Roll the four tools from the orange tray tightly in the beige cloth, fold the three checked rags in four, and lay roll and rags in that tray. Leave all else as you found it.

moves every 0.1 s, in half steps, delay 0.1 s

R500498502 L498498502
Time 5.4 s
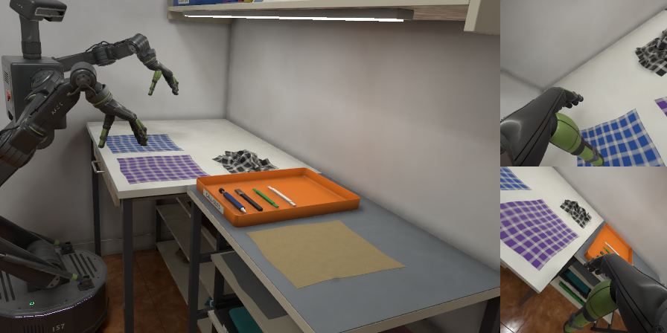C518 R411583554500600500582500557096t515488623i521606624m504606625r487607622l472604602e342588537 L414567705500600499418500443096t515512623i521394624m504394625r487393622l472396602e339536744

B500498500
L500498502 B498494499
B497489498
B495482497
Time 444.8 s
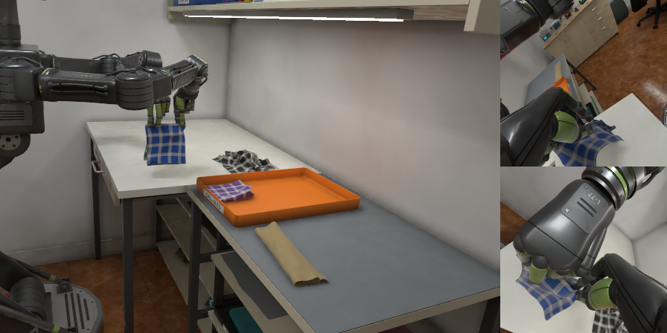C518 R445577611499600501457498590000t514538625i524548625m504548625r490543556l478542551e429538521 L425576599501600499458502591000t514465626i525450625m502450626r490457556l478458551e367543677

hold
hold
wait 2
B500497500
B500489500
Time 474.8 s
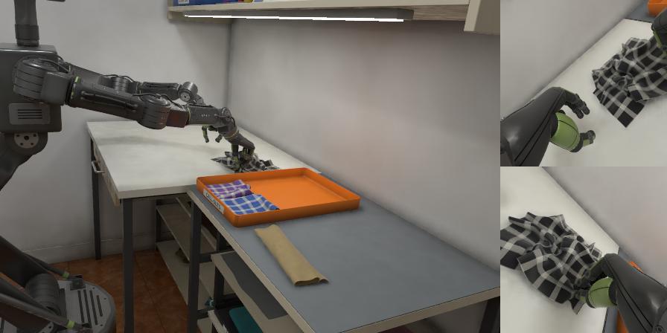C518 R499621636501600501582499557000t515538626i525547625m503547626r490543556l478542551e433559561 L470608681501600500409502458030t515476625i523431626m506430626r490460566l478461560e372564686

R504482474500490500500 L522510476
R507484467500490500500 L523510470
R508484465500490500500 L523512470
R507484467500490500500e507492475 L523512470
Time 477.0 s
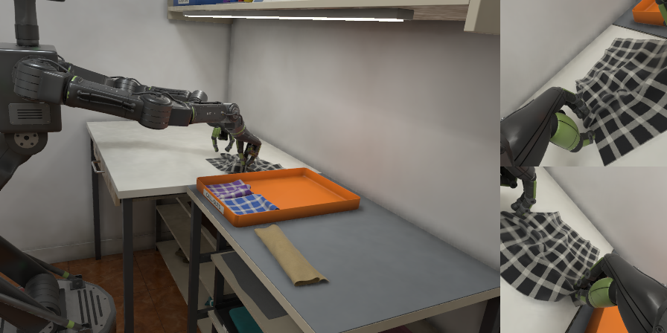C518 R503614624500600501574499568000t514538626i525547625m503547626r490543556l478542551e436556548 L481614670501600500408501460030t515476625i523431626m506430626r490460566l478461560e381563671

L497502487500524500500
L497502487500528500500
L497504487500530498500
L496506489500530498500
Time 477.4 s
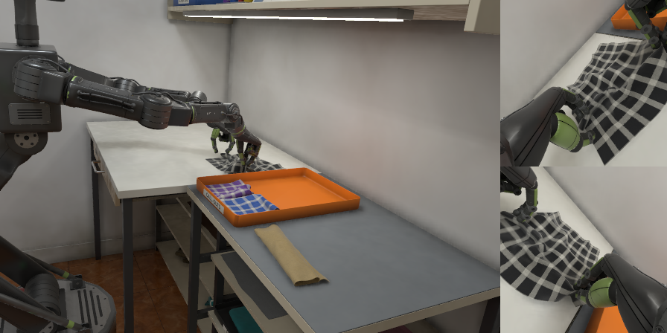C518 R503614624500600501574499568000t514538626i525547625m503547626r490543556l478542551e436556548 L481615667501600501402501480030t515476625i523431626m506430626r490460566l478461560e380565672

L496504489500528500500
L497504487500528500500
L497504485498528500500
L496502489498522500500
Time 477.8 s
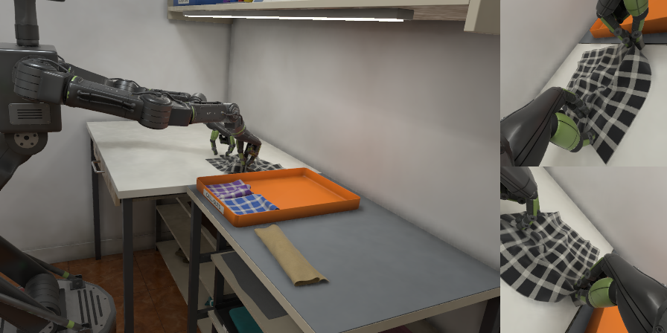C518 R503614624500600501574499568000t514538626i525547625m503547626r490543556l478542551e436556548 L481617664501600500400501502030t515476625i523431626m506430626r490460566l478461560e380565672

L497500493500514500500
L497498497
L496496499500502500500
hold
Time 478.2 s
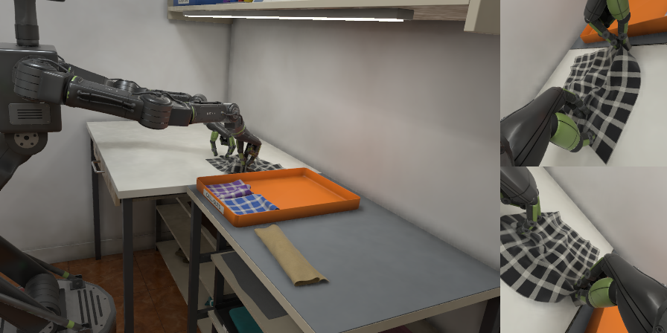C518 R503614624500600501574499568000t514538626i525547625m503547626r490543556l478542551e436556548 L481617663501600500400501508030t515476625i523431626m506430626r490460566l478461560e381565671

hold
Lt499508500i498504500m498505500
Lt497516500m498504501
Lt497516500m498504501
Li499504500m499504500
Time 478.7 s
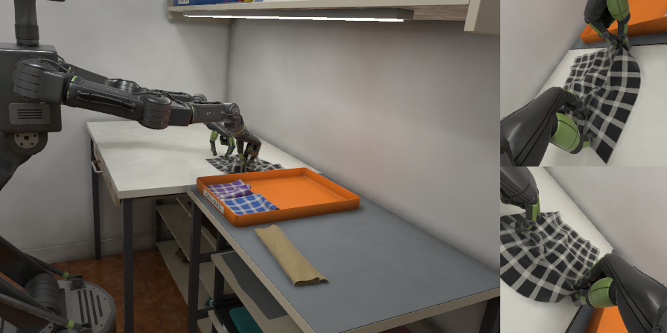C518 R503614624500600501574499568000t514538626i525547625m503547626r490543556l478542551e436556548 L481617663501600500400501508034t514482625i522434626m505434626r490460566l478461560e381565671

Li500504500m499505499
Li500504500m500506499
Li500504500m500506499
Li500504500
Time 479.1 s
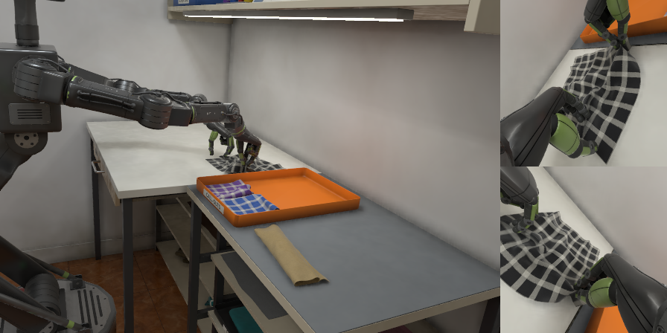C518 R503614624500600501574499568000t514538626i525547625m503547626r490543556l478542551e436556548 L481617663501600500400501508039t512493625i521438626m504440626r490460566l478461560e381565671

Li500504500
hold
hold
hold
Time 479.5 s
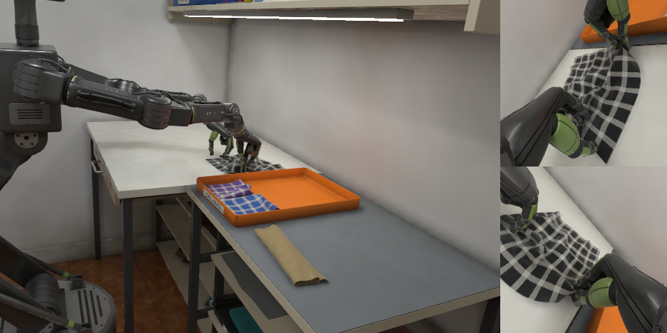C518 R503614624500600501574499568000t514538626i525547625m503547626r490543556l478542551e436556548 L481617663501600500400501508035t512493625i521443626m504443625r490460566l478461560e381565671

L497502497
L495508493
L496514491
L496516491
L497516495
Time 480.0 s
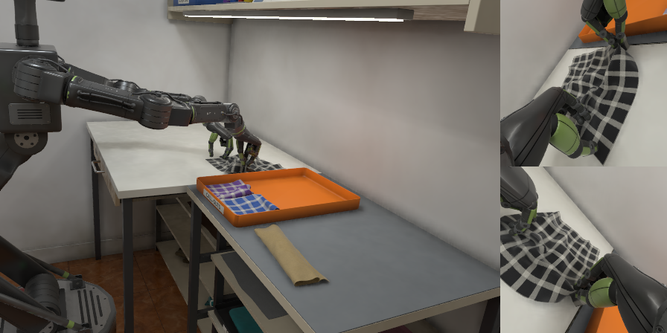C518 R503614624500600501574499568000t514538626i525547625m503547626r490543556l478542551e436556548 L481619662501600500400501508035t512493625i521443626m504443625r490460566l478461560e381566670

L496512499
L496508501
L496506501
hold
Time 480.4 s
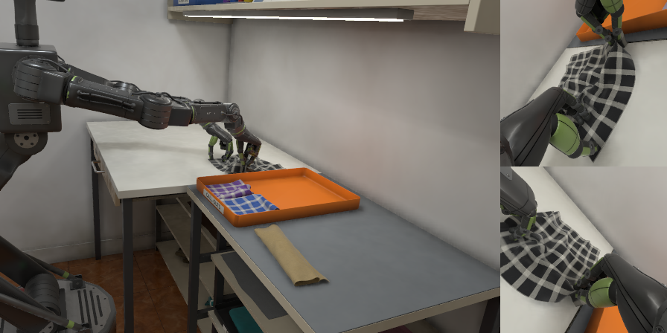C518 R503614624500600501574499568000t514538626i525547625m503547626r490543556l478542551e436556548 L481622662502600500400502508035t512493625i521443626m504443625r490460566l478461560e381567669

hold
hold
hold
L494504501
L494502501
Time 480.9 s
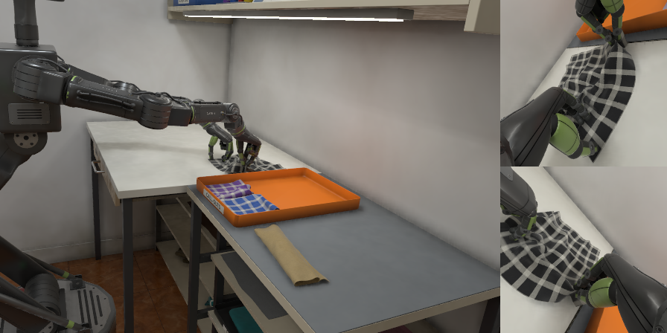C518 R503614624500600501574499568000t514538626i525547625m503547626r490543556l478542551e436557549 L481622662502600500400502508035t512493625i521443625m504443625r490460566l478461560e381567669

hold
hold
Lt503483500
Lt502485500
Lt502485500
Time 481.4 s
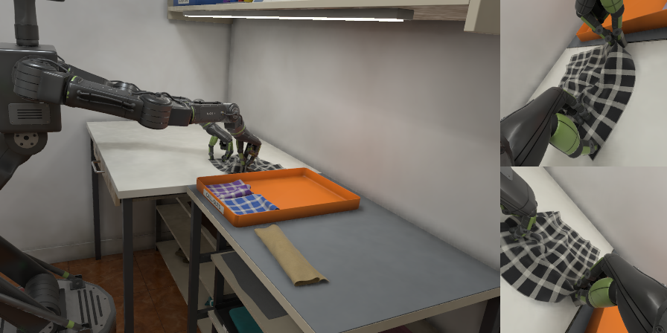C518 R503614624500600501574499568000t514538626i525547625m503547626r490543556l478542551e436556549 L481622662501600500400501508030t513488625i521443626m504443625r490460566l478461560e381567669

Lt502487500
Lt502488500
hold
hold
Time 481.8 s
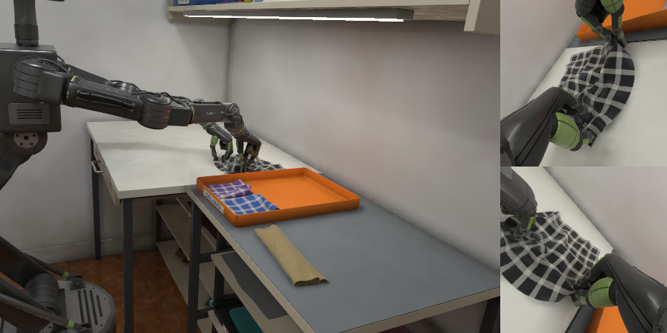C518 R503614624500600501574499568000t514538626i525547625m503547626r490543556l478542551e436556549 L481622662501600500400501508015t514473625i521443626m504443625r490460566l478461560e381567669

hold
hold
Lt500493500i502505500m502504500
hold
Lt500493500i502506500m502504500
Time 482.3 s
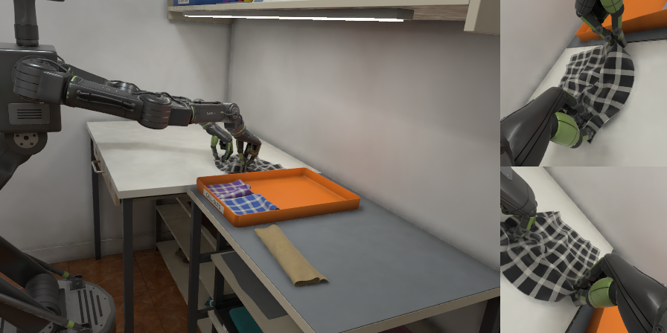C518 R503614624500600501574499568000t514538626i525547625m503547626r490543556l478542551e436556549 L481622662501600500400501508008t515467625i523445626m505445625r490460566l478461560e381567669

Lt500493499i501506499m501504500
Lt501493499i500506498m500504500
Lt501494500m500505500
Lt501496499i499501499m500501499
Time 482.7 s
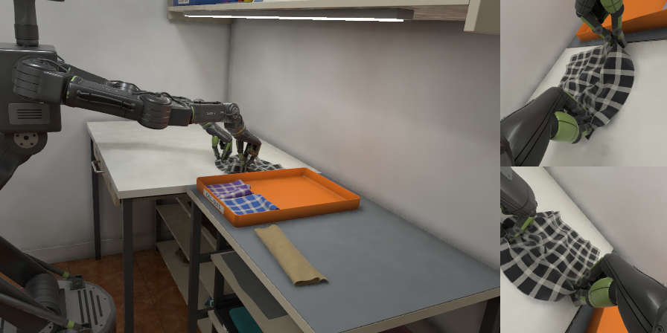C518 R503614624500600501574499568000t514538626i525547625m503547626r490543556l478542551e436556549 L481622662501600500400501508000t514462625i524451625m506449626r490460566l478461560e381567669

Lt502489496i498505498m500505497r500500499l501500499
Lt502481493i497509497m499509495r500500497l501500497
Lt503477491i496511496m499511494
Lr500500497
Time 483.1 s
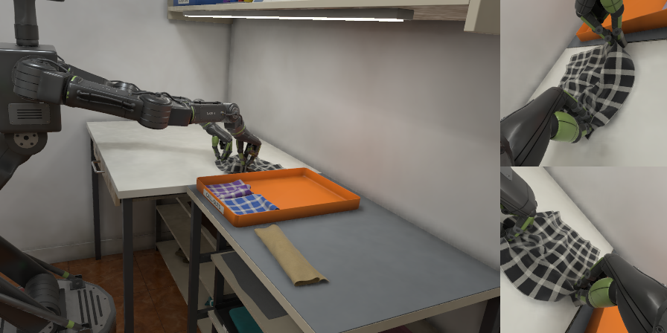C518 R503614624500600501574499568000t514538626i525547625m503547626r490543556l478542551e436556549 L481622662501600500400501508000t514461625i524451625m506449625r490460564l479461558e381567669

Lr500500497l500500498
Ll501500498
Lr500500497l500500498
Lr500500497l500499498
L496500501l500500498
L496496501r500499497l500499498
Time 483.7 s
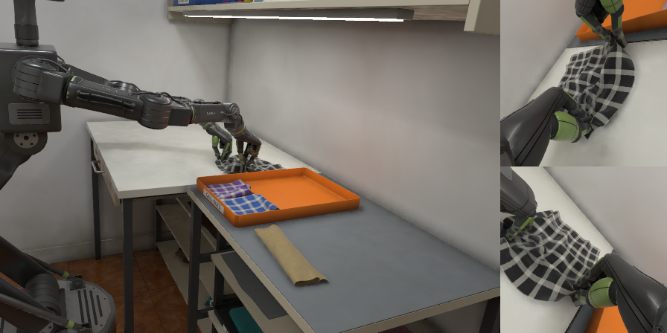C518 R503614624500600501574499568000t514538626i525547625m503547626r490543556l478542551e436556549 L481622662501600500400501508000t514461625i523451625m508449625r490460560l479460554e381567669

L493488503500498500500l500499498
L493480503
R493496496500500498500 L491474502500494498500r500499499l500499499
R487496493501502496500 L489470502501490496500l500499499e493492523
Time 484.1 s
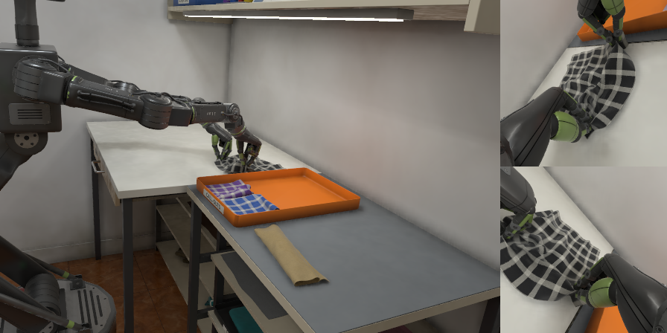C518 R503614624500600501574499568000t514538626i525547625m503547626r490543556l478542551e436556548 L481620662501600500400501507000t514461625i523451625m508449625r490459557l478459552e380567671

R482496490501504494500 L485472503503488497500r499499499
R480494488501504494500 L485472503503488497500r499499499
R480494488503504497500 L487476501501488494500r499498499
R484496490503502497500 L489482502501490496500
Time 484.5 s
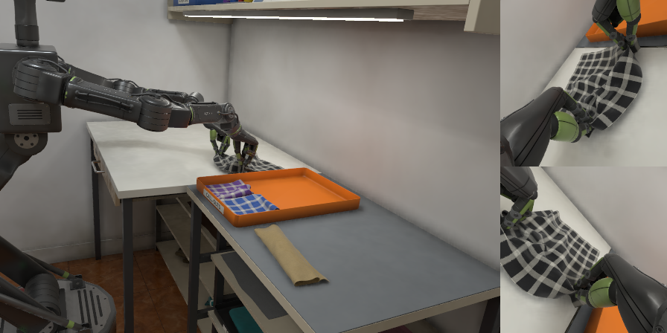C518 R500613622504600502575495566000t514538626i525547625m503547626r490543556l478542551e437557540 L478614663504600502400504498000t514461625i523451625m508449625r490458556l478458551e377566678

L492488500500494498500
R494498499
hold
L498498502
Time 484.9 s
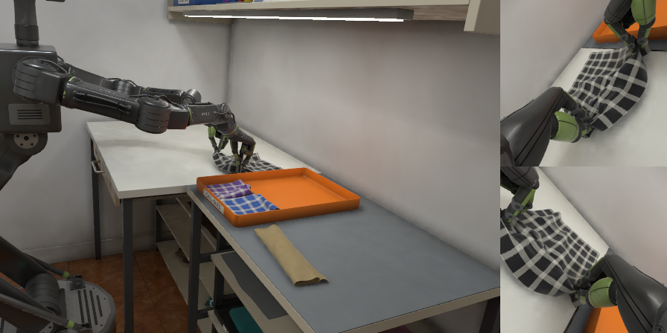C518 R499613621506600503576494565000t514538626i525547625m503547626r490543556l478542551e437557538 L478612663506600502400506494000t514461625i523451625m508449625r489457556l478458551e376566679

hold
R498496500500502500500
R496496499
R490494498 L490494500500500498500
R480490496501502496500 L480488500501500496500
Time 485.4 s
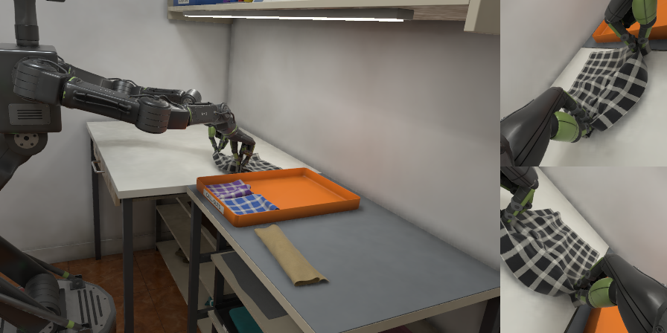C518 R499613621505600503576494564000t514538626i525547625m503547626r490543556l478542551e437557538 L478612663506600502400506494000t514461625i523451625m508449625r489457556l478458551e376566679

R467482491503504495500 L467482499501498494500
R455476488504506493500 L455476499503498495500
R446470484506508493500 L444470496504498493500
R438466485506510493500e496494454 L437464497504496491500
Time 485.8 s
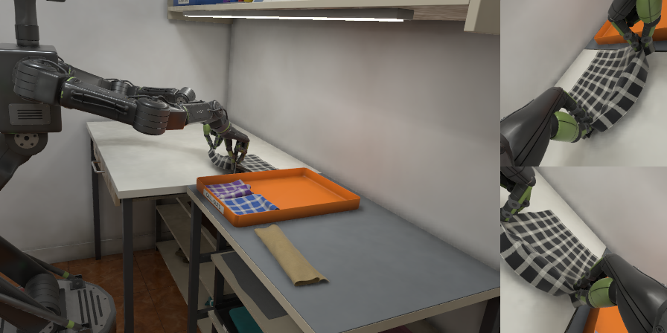C518 R493610619509599504578490562000t514538626i525547625m503547626r490543556l478542551e437557532 L472609663509600504401509494000t514461625i523451625m508449625r489457556l478458551e371568685

R434462484506510491500e497488458 L435460496504496491500
R436458484504508491500 L437456497504498493500e461492539
R438456485504506493500 L438454495504500493500e464488535
R441450487506506493500 L440450493504500491500e465488531
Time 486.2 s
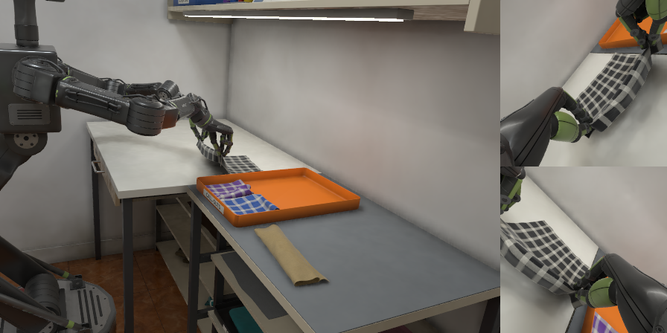C518 R480602616516598508581482556000t515538626i525547625m503547626r490543556l478542551e436555522 L459601662516598508402517492000t514461625i523451625m508450625r489457556l478458551e361568694

R441450487506506493500 L442450494504500493500
R442448485504504491500 L442448494504500493500i498511495
R442446485504504491500 L442446494504500493500
R444446486506504493500 L442446492504500493500
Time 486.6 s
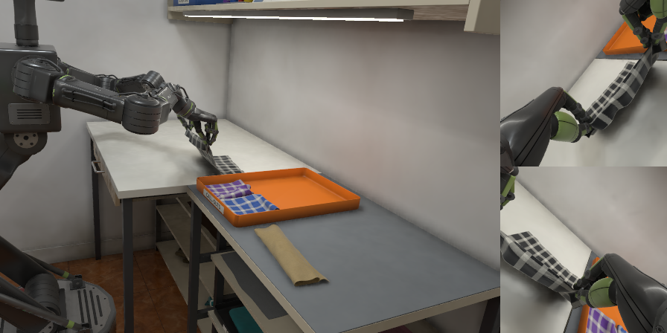C518 R466590612524596511582474552000t515538626i525547625m503547625r490543556l478542551e435552516 L445589660523597511403524492000t515461625i524452625m508449625r489457556l478458551e352565702

R446446486503504495500 L446446492504500493500t503477491m497511495
R450446485503504495500 L451446491504500493500i495509496
R452446486503504495500 L453444490503500495500
R456446484503504495500 L455446488503500497500
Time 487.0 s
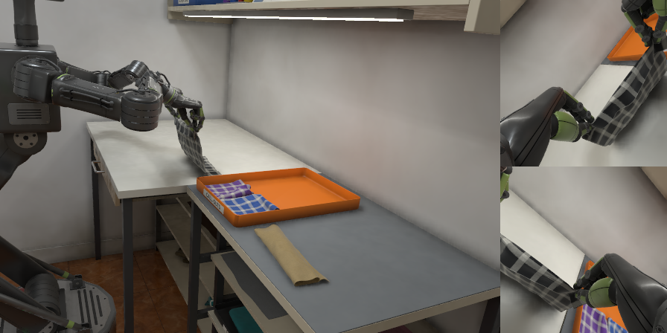C518 R455578609529595514582468548000t515538626i525548625m503547625r490543556l478542551e435549514 L434577658529595513405530493000t515459625i526452625m505450625r489457556l478458551e348562705

R458446485503502495500e504472501 L457446489503500497500e496470511
R458448485503502497500 L459446489503500495500
R461448483501502496500 L461448490
R466450487500502498500 L465450490502500498500
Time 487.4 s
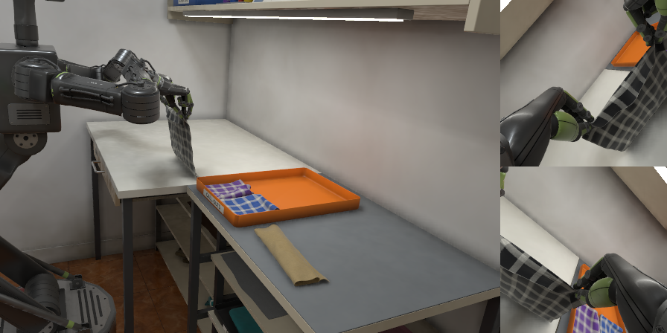C518 R447567606533593516581464545000t515538626i525548625m503547625r490543556l478542551e436544515 L426566656533593515406534494000t515459625i526452625m504450626r489457556l478458551e347556707

R472454488 L473454492
R476458489500500500500 L477458491500500498500
R481464492 L481464492
R485472493 L485472495
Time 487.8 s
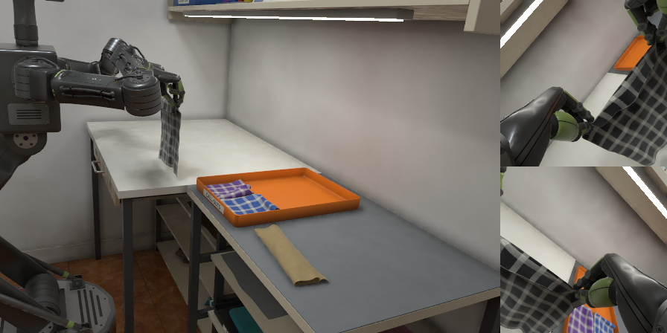C518 R441558604534593516581462544000t515538626i525548625m503547625r490543556l478542551e436539516 L420557654534593516407536494000t515459625i526451625m504450626r489457556l478458551e349551707

R491478496 L491478496
R495486497 L495486497
R497492497 L496492499
hold
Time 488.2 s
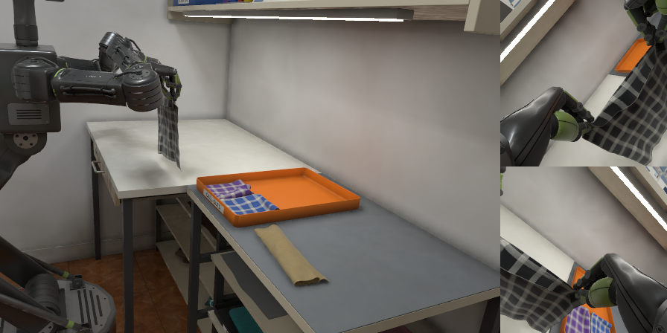C518 R439554603534593516581462544000t515538626i525548625m503547625r490543556l478542551e436537517 L418553653534593516407536494000t515459625i526451625m504450626r489457556l478458551e350549707

hold
hold
hold
hold
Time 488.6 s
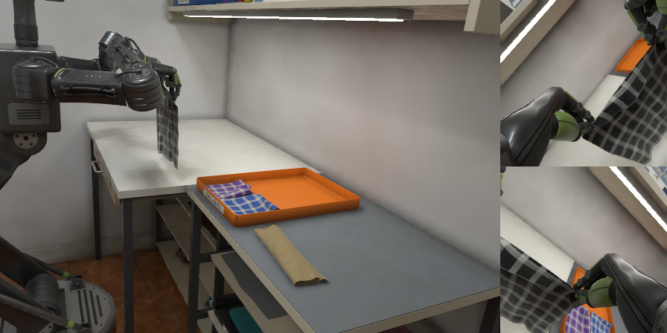C518 R439554603534593516581462545000t515538626i525548625m503547625r490543556l478542551e436537517 L418553653534593516407536494000t515459625i526451625m504450626r489457556l478458551e350549707

hold
hold
hold
hold
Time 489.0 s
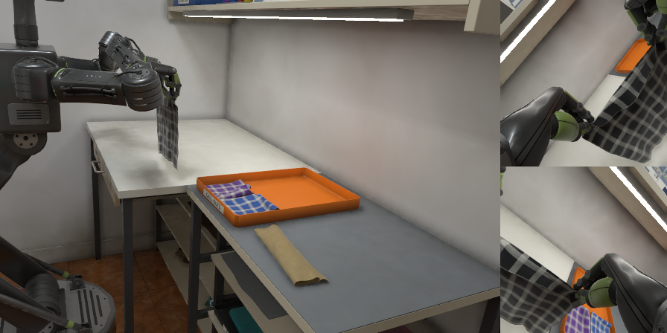C518 R439554603534593516581462545000t515538626i525548625m503547625r490543556l478542551e436537517 L418553653534593516407536494000t515459625i526451625m504450626r489457556l478458551e350549707

hold
hold
hold
hold
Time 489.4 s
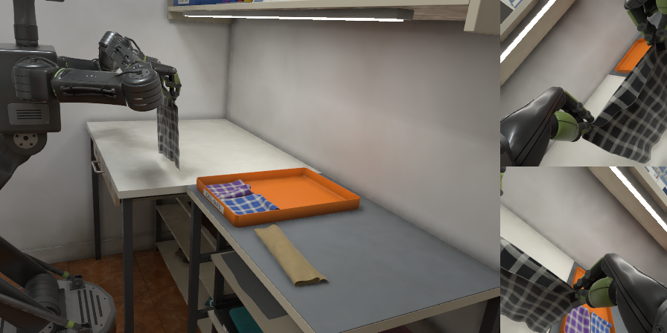C518 R439554603534593516581462545000t515538626i525548625m503547625r490543556l478542551e436537517 L418553653534593516407536494000t515459625i526451625m504450626r489457556l478458551e350549707

hold
hold
hold
hold
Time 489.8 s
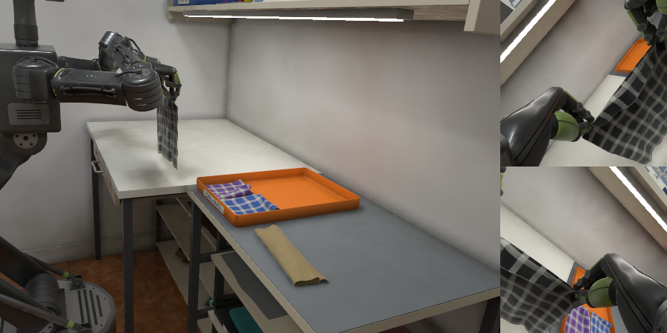C518 R439554603534593516581462545000t515538626i525548625m503547625r490543556l478542551e436537517 L418553653534593516407536494000t515459625i526451625m504450626r489457556l478458551e350549707

hold
hold
hold
hold
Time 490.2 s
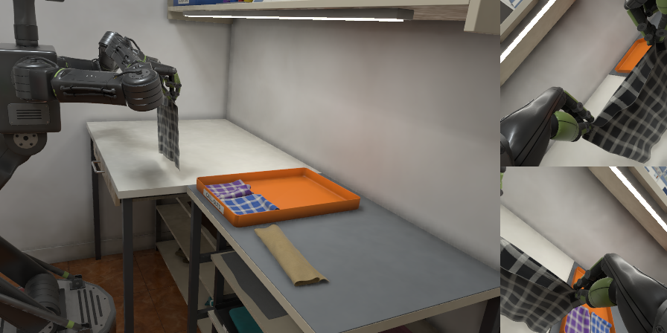C518 R439554603534593516581462545000t515538626i525548625m503547625r490543556l478542551e436537517 L418553653534593516407536494000t515459625i526451625m504450626r489457556l478458551e350549707

hold
hold
hold
hold
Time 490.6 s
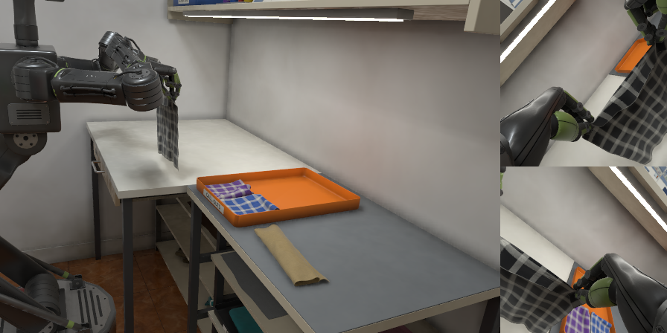C518 R439554603534593516581462545000t515538626i525548625m503547625r490543556l478542551e436537517 L418553653534593516407536494000t515459625i526451625m504450626r489457556l478458551e350549707

hold
R502504500 L502502502
R504512501 L505508503
R510524502 L511516506
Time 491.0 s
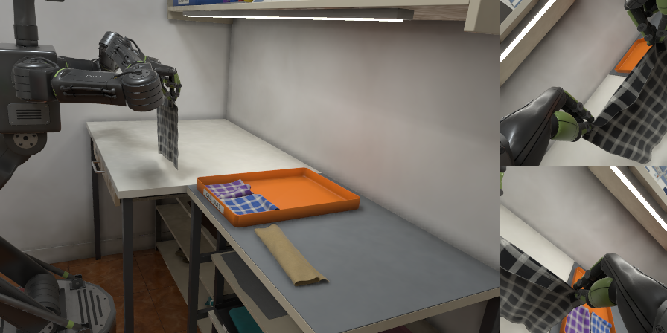C518 R440555603534593516581462545000t515538626i525548625m503547625r490543556l478542551e436538517 L419554653534593516407536494000t515459625i526451625m504450626r489457556l478458551e349550707

R515534505e499516494 L517524508
R525540509 L524532511
R532540513 L531536517
R539540517 L540538521
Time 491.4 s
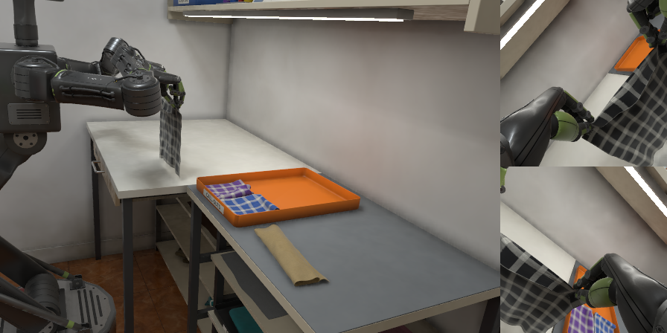C518 R443562605534593516581463545000t515538626i525548625m503547625r490543556l478542551e436541516 L423559655534593516407535494000t515459625i526451625m504450626r489457556l478458551e348553707

R545540518 L546538522500500502500
R549542519498500500500 L548540523
R549542521498500502500 L548542525500500502500
R549544521497500503500e500516508 L548544525500500502500e503514495
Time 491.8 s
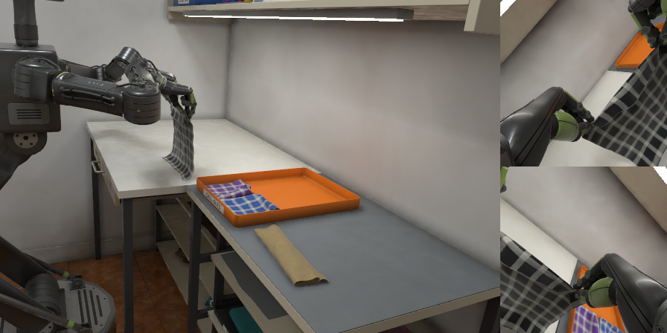C518 R453571609533593516582463545000t515538626i525548625m503547625r490543556l478542551e436546516 L433568659533593515406534494000t515459625i526451625m504450626r489457556l478458551e348558706

R551544521e501516506 L548544525499500504500
R551544519497500503500e501516513 L548544525499500504500
R549544519497500505500 L546544524497500505500
R547544518497500505500 L544546524497500505500
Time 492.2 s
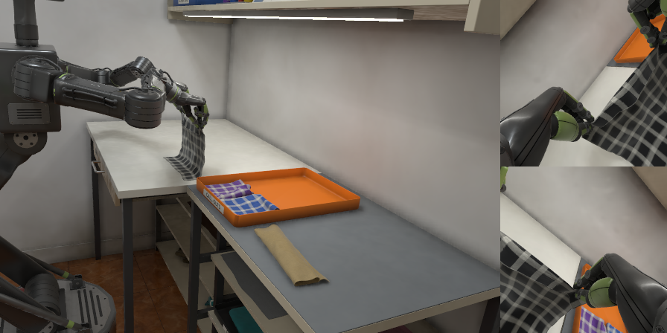C518 R463580614530594514583467545000t515538626i525548625m503547625r490543556l478542551e436550518 L443577664530594514405531493000t515459625i526451625m504450626r489457556l478458551e349560705

R545544518497500505500 L542544523499500506500
R544544516497500505500 L539544521499500506500
R540542513496500507500 L537542520497500505500
R534538512497500505500 L531540517497500505500
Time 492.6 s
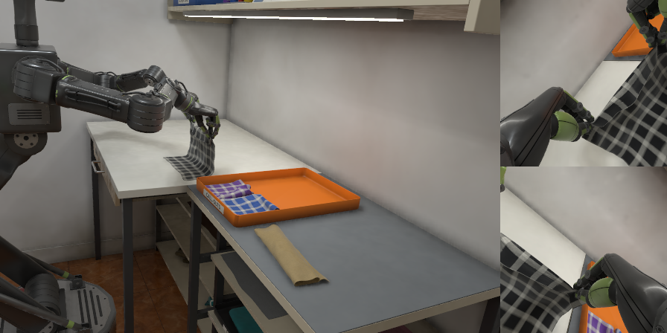C518 R472589618526596512584471546000t515538626i525548625m503547625r490543556l478542551e437553523 L452586668526596512404527492000t515459625i526451625m504450626r489457556l478458551e352564702

R529534508497500505500 L525534516499500506500
R522526505 L518524512499500504500
R514516503 L510516508500500502500
R506508499
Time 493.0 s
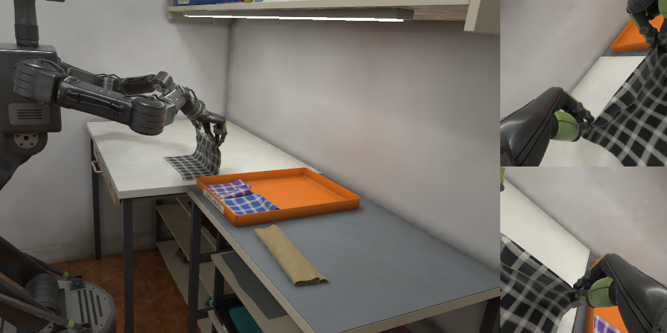C518 R477596621522597511585475546000t515539626i525548625m503547625r490543556l478542551e437556526 L457592671522597510403523492000t515459625i526451625m504450626r489457556l478458551e355565700

L499504504
hold
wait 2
R497504493497500503500 L492502498499500504500
R488506489497500505500e501490494 L485506495499500506500
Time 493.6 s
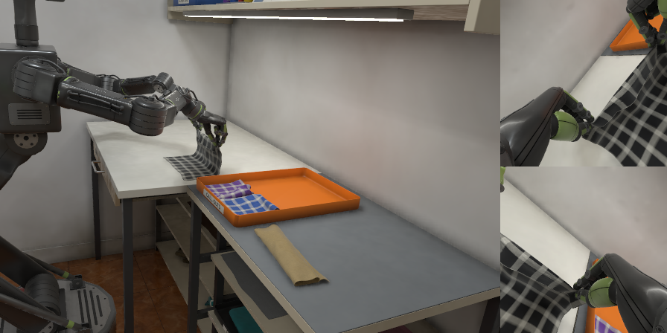C518 R477596621522597511585475546000t515539626i525548625m503547625r490543556l478542551e437556527 L457593671522597510403523492000t515459625i526451625m504450626r489457556l478458551e355566699

R477508483496500507500e500492490 L473510490498500508500
R468512477494500509500 L465516484496500509500
R464518476494500511500 L459520483496500511500
R464524476493500513500 L457524480495500513500
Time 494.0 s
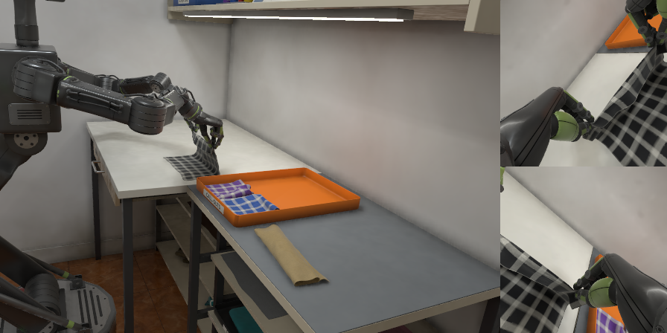C518 R471598618517598508586482547000t515539626i525548625m503547625r490543556l478542551e436555524 L451596667517598507402517492000t515459625i526451625m504450626r489457556l478458551e353567700

R464528476493500513500 L457530480495500515500
R464530478493500515500 L459532483495500515500e489506504
R466530478493500515500 L461532483495500515500e489506504
R468530479493500515500 L463534484493500515500e491506502
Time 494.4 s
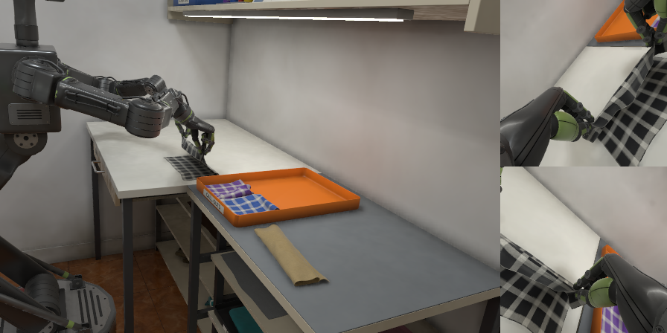C518 R463604613507600503588492547000t515539626i525548625m503547625r490543556l478542551e436557522 L442602663507600503401507491000t515459624i526451625m504450626r489457556l478458551e351568701

R470532479493500515500 L466536487493500515500
R473534482493500513500 L470534487495500513500
R479532485494500511500 L473532490495500513500
R482528488494500511500 L477530493496500511500
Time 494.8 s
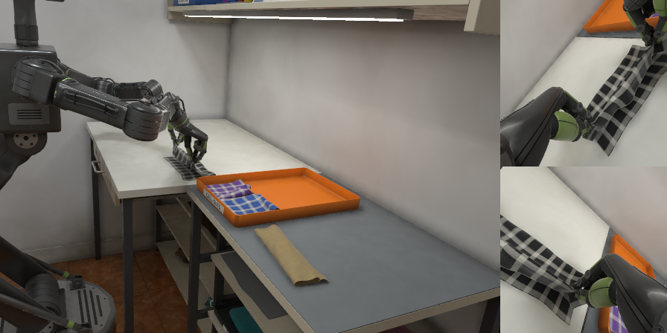C518 R457610610498600499588503548000t515539625i525548625m503547625r490543556l478542551e435559520 L435609659497600499400497491000t515459624i526451625m504450626r489457556l478458551e349571701

R488522491496500509500 L484524497496500507500
R493516492497500505500 L490514500499500506500
L494508501
hold
